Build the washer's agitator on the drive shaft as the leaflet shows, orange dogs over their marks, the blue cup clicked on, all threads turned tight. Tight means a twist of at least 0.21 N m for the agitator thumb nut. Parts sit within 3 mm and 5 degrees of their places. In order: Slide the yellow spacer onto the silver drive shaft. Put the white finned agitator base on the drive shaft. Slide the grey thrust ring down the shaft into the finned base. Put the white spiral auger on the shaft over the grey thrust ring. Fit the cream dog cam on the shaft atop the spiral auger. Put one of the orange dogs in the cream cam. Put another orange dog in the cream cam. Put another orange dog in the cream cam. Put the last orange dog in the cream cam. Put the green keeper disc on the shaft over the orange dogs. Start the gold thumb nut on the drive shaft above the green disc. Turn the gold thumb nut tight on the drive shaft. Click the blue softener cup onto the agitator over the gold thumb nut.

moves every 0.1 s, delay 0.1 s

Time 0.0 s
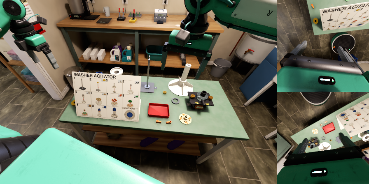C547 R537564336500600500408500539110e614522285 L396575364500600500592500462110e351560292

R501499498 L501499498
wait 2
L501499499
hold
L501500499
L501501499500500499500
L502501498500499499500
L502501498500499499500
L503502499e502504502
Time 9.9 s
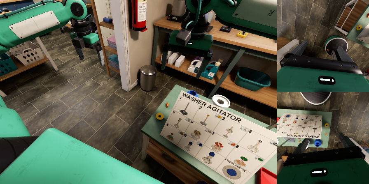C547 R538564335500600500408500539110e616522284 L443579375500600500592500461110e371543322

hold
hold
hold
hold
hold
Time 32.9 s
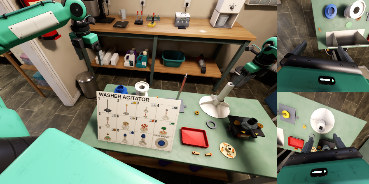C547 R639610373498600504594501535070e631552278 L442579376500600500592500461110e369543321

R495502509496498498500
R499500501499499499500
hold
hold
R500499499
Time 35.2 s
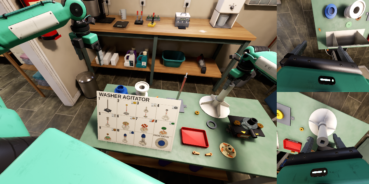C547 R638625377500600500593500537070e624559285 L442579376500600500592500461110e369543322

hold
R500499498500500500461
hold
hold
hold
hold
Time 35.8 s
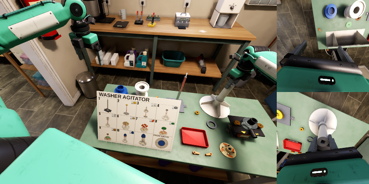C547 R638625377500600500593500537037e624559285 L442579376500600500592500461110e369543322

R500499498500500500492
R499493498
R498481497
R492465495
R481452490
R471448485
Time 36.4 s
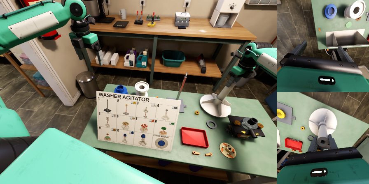C547 R635616376500600499593500537037e626553282 L442579376500600500592500461110e368543321

R464449483e510472487
R461451482501501501500e508472488
R461453483e504474491
R461452483500501500500
R460451482
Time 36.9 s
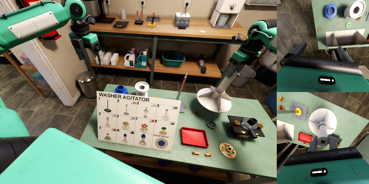C547 R616591368500600500593500536037e631539276 L442579376500600500592500461110e368543321

R459451482501501500500
R460451482
R461452482
R460452482500501500500
R461453483
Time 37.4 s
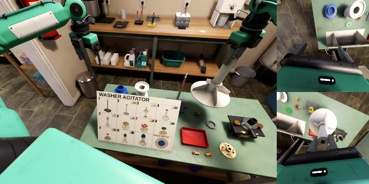C547 R593564359500600500594500534037e628526274 L442579376500600500592500461110e369543322

R463455484
R469462486
R478472489501501500500
R487481493
R495490496
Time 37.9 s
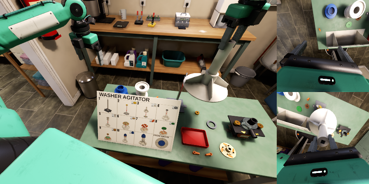C547 R579548353500600500594500533037e623517275 L442579376500600500592500461110e369543322

hold
hold
hold
R496498508
R491498519
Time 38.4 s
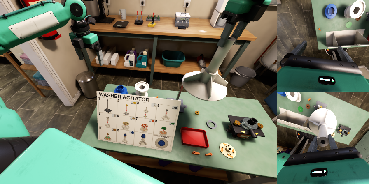C547 R578547354500600500594500533037e622517276 L442579376500600500592500461110e369543322

R487499529
R487499532
R487499532
R487499531
R488499530
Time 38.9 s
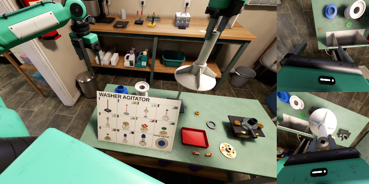C547 R571548371500600500594500533037e606518288 L442579376500600500592500461110e369543321

R489500528
R492505518
R497511507
R501513499
R502512497
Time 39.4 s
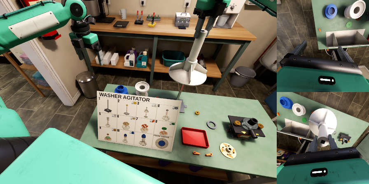C547 R568553380500600500594500533037e597521294 L442579376500600500592500461110e369543321

R501506497
hold
hold
hold
hold
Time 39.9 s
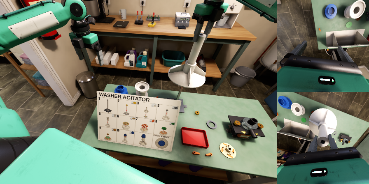C547 R568555380500600500594500533037e598522294 L442579376500600500592500461110e369543321

hold
hold
R501498497
hold
hold
R501497498
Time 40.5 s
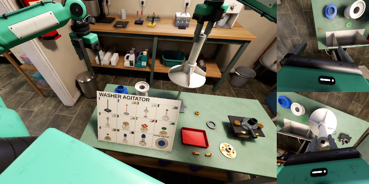C547 R568555380500600500594500533037e598522294 L442579376500600500592500461110e369543321

hold
R500498498
R500500498
R500502498
R501502498
R501502497
R501502497
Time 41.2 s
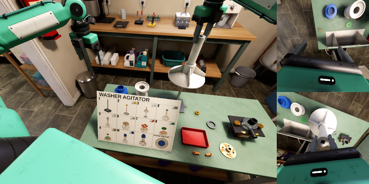C547 R568557380500600500594500533037e599523294 L442579376500600500592500461110e369543321

R501502498
R500502498
R500502498
R500502498
R501501497
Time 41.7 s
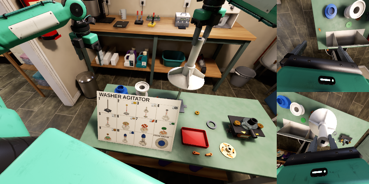C547 R568559380500600500594500533037e599524294 L442579376500600500592500461110e369543321

hold
hold
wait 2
R500497498
R500497498
R499497498
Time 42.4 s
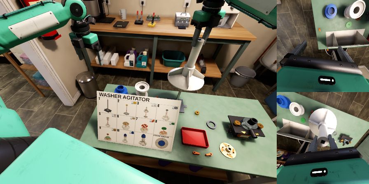C547 R568560380500600500594500533037e600524294 L442579376500600500592500461110e369543321

hold
R500497498
hold
hold
R500504498
R500517498
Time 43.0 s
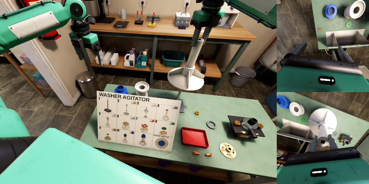C547 R568561380501600500594499533037e600524294 L442579376500600500592500461110e369543321

R500529498500500501500
R501536498
R500538498
R500538497
R499536497
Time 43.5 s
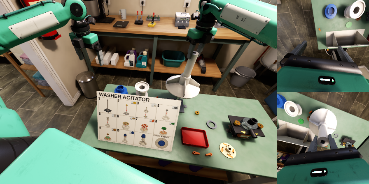C547 R568582380500600501594499533037e605534295 L442579376500600500592500461110e369543321

R499536497
R500537498
R500537498
R500537498500500500500
R499537498
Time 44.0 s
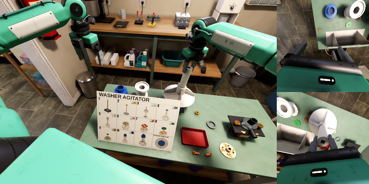C547 R568601380501600501594499533037e607544295 L442579376500600500592500461110e369543321

R499534498
R499530498
R499523498
R499517498
R500510498
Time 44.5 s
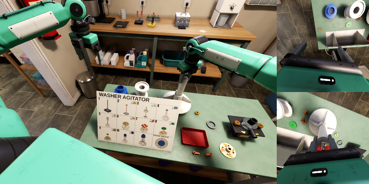C547 R568617380501600501594499533037e607552296 L442579376500600500592500461110e369543321

R500503498
hold
hold
R501498499
hold
hold
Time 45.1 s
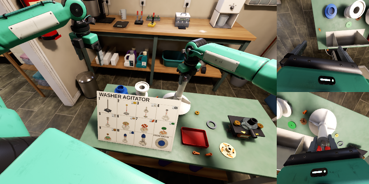C547 R568618381501600501594499533037e607553296 L442579376500600500592500461110e369543322

R500498498
R501497498
hold
hold
hold
R500497499500500500540
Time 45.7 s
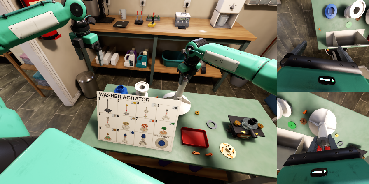C547 R568618380501600501594499533037e607553296 L442579376500600500592500461110e369543321

R500499499500500500540
R500500498500500500528
hold
hold
hold
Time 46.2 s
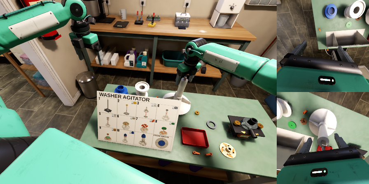C547 R568618381501600501594499533080e607553296 L442579376500600500592500461110e369543322

hold
R500492498
R500480498
R500468498
R500462497
R506469493504501501500
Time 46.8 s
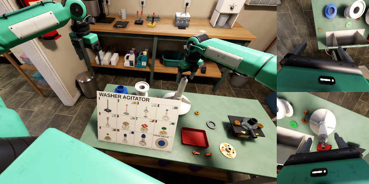C547 R568609380501600501594499533080e608547296 L442579376500600500592500461110e369543322

R516484486509503503500
R526505479514506505500
R531526474516507506500
R533539472517507506500
R532541473518507505500
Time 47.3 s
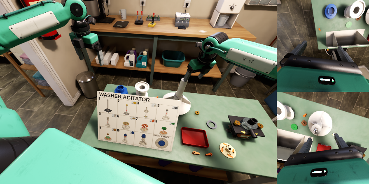C547 R578610372495597522597499525080e632551278 L442579376500600500592500461110e369543322

R532540473519508504500
R532540473519508504500
R533540472518507504500
R534540472519507503500
R534539473519507502500
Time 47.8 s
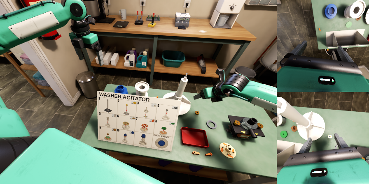C547 R596632358494584554599500511080e650566250 L442579376500600500592500461110e369543322

R534539473519508502500
R527530478516506501500e508531457
R517519485510503500500e503518475
R510510492506502499500
R508509493505502500500
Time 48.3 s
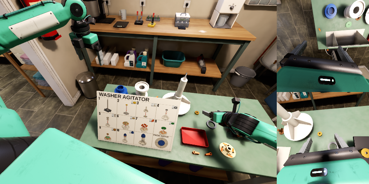C547 R609648347499567574600500501080e654580231 L442579376500600500592500461110e369543322

R508509493505502500500
R507509493505502500500e497522484
R506508494505502500500e492537476
R507508493505502500500e486549470
R509508493505502500500e481551467
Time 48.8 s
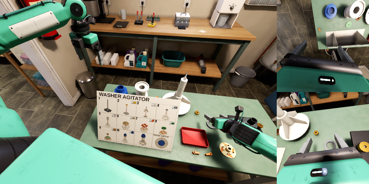C547 R613653344502560580600500498080e651595219 L442579376500600500592500461110e369543322

R509508493505502500500e477550469
R509506493504502500500e480538476
Re489519488
R502500499
hold
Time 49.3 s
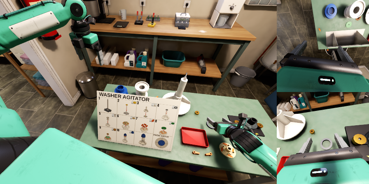C547 R617656342504556583600500495080e644610209 L442579376500600500592500461110e369543322

hold
hold
R499499499
R499499500
hold
hold
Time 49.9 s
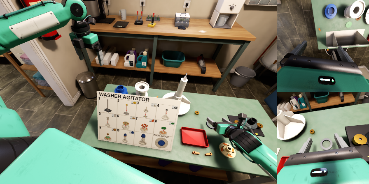C547 R617656342504556583600500495080e644611210 L442579376500600500592500461110e369543322

hold
R502510500
R504521502e489517501
R504528502e483525499
R503527502e481525499
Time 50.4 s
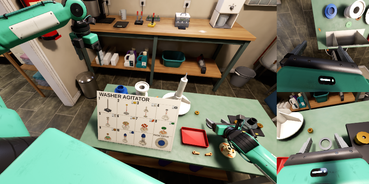C547 R618664343504556583600500495080e640616209 L442579376500600500592500461110e369543322

R502523500e484520499
R500517499e487515500
R500509499e493509500
Re497504501
R500500499500501500500
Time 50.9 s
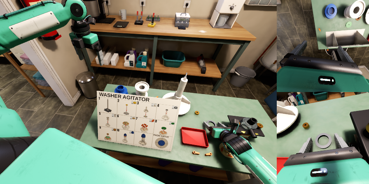C547 R618671343504556583600500495080e635623208 L442579376500600500592500461110e369543322

R500499499
hold
hold
hold
R500499499500500500474
hold
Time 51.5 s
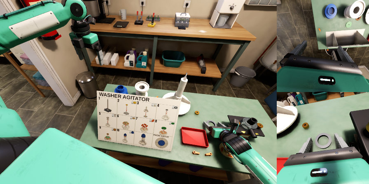C547 R618671343504556583600500495078e634623208 L442579376500600500592500461110e369543322

hold
hold
R500492500
R499480500500499500496e501498500
R495466503500498500500e505494503
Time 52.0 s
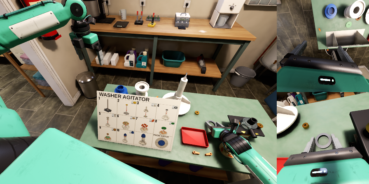C547 R618669343504556583600500495057e635623208 L442579376500600500592500461110e369543322

R488455508500497500500e510488511
R482448514501495500500e512484519
R477447517500494500500e511484525
R474447518500493500500e509485529
R473447519500493500500e507486532
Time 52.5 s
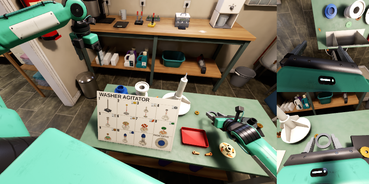C547 R610645350498556583600500502057e640616217 L442579376500600500592500461110e369543322

R473448519500492500500
R473448520500492500500
R474452519501493500500
R477457516501495500500
R481465513500496500500
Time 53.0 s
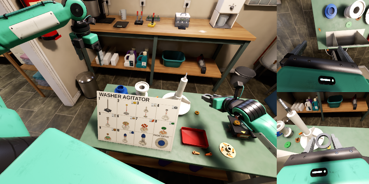C547 R596619360488556582599500515057e641609235 L442579376500600500592500461110e369543322

R484470512500496500500
R482471513500495500500e498486527
R476465517500494500500e498479534
R469463523500494500500e492480541
R462468528500493500500e483484547
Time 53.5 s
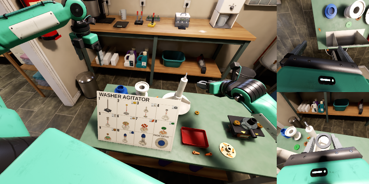C547 R584602369480556581597500524057e638601252 L442579376500600500592500461110e369543322

R460480530501493500500
R462492528501494500500
R472506520501496500500
R487517509
R498522501
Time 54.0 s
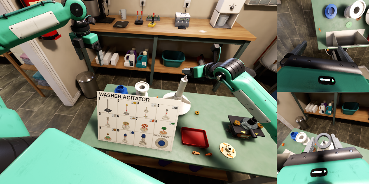C547 R567598383473556578594500533057e629600266 L442579376500600500592500461110e369543322

R501522498
R501516498
R500508498
hold
hold
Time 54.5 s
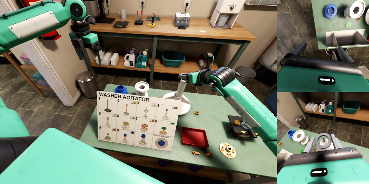C547 R567606383473555579594500533057e628604264 L442579376500600500592500461110e369543322

hold
hold
R501498499
R502498499
hold
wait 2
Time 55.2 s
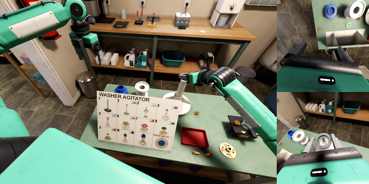C547 R567606383473555579594500533057e628604264 L442579376500600500592500461110e369543322

R501500498
R501502498
R501504497
R502505497
R502504498
R501504498
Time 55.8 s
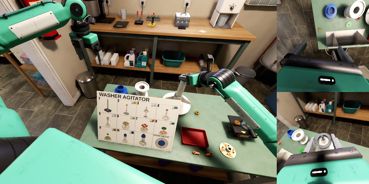C547 R568608382472555579594500533057e628605263 L442579376500600500592500461110e369543322

R501505498
R501505499
R501505499
R500505499
R500503498
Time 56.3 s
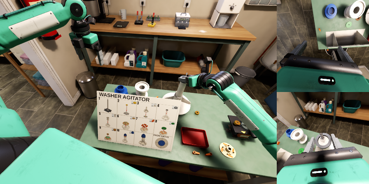C547 R568611382473556578594500533057e628606262 L442579376500600500592500461110e369543322

hold
R501499499
hold
hold
R500506498
R500518498
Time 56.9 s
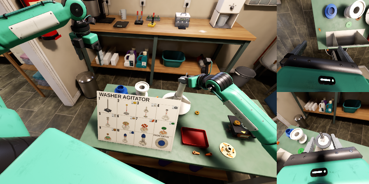C547 R568613382473556579594499533057e628607262 L442579376500600500592500461110e369543322

R500530499
R501536499
R500538499
R500538498
R500535498
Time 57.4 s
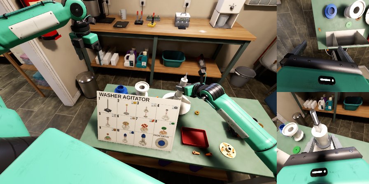C547 R568631382472556578594499533057e625615258 L442579376500600500592500461110e369543322

R501530498
R500524499
R500519499
R500511499
R501504498
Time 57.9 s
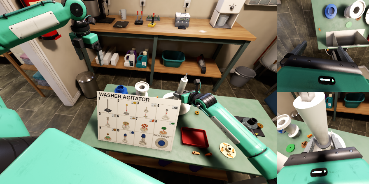C547 R568644382473556578594499533057e622620255 L442579376500600500592500461110e369543322

hold
hold
R500499499
R500499499500500501513 L506503500500499500500
L516510503500497500500
R501499499500500500500 L527520506500496500500
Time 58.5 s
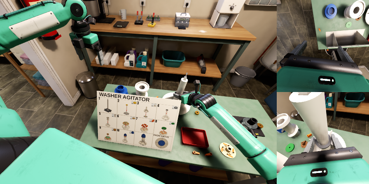C547 R568644382472555578594500533070e622620255 L444580376500600500593500462110e371543324

L536528508500494500500
R503495494 L542532510500493500500
R506487485 L546534510501492500500
R512479473498500499500 L547535510501492500500e537499529
R518474462495500499500 L547535510501492500500
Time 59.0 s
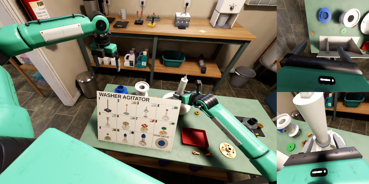C547 R569641378473556578594500533070e626618251 L464596382499600499597500474110e386542337

R525474454492500498500 L547535511501492499500
R530477450490499496500 L547536511501492499500
R532478448488499495500e534467472 L546535511500492500500
R533478448487499495500 L546535512500492500500
R533479448486500496500 L545534511501492499500
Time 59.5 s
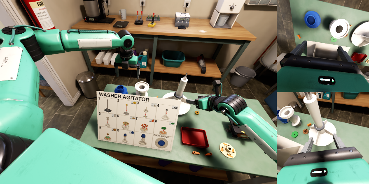C547 R583628354476570568594499534070e643604236 L488616389499600499599501488110e408547350

R533479447486500496500 L542532510501493499500e544514515
R533478446486499495500 L534526508501494500500e538512511
R533477447487499495500 L524519506501495500500e531510508
R533477447487500495500 L515511504
R533478447486500495500
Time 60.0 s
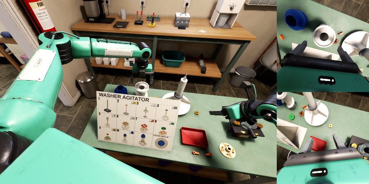C547 R600617327482585550594500534070e654587218 L506630394499600500600501499110e425553356

R532477447486499496500
R532477447486499496500
R533477447486500495500
R533477447487500495500
R534476447487500495500
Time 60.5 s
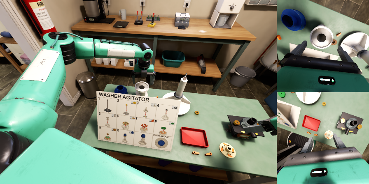C547 R617606299490596528594500534070e657571198 L507630394500600500600500499110e425553356

R534476447486500495500
R532477449486500496500
R529478452488500496500
R525481459490500496500
R518485469492500497500
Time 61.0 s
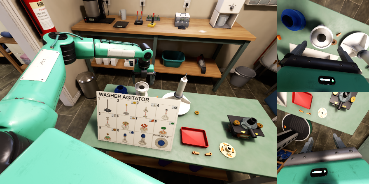C547 R634594273498600506594500534070e655559180 L507630394500600500600500499110e425553356

R511491482495500499500
R504496492
R501498498499500499500
R499499499
hold
